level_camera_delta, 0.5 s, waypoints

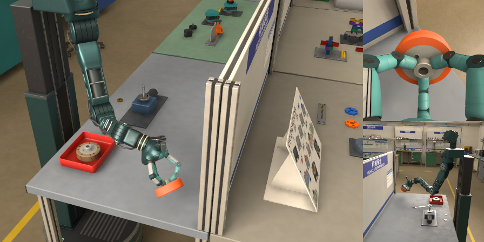R -30 957 1041, 44 67 -60, -90 35 -26, 24, tips 0 -21 136, 18 10 136, -18 10 136. Base. Camera 1059, 1 55 83, 100 -2 0

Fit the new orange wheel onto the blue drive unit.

R499372501500500500485t500510494i483490488m516491489 B500500500
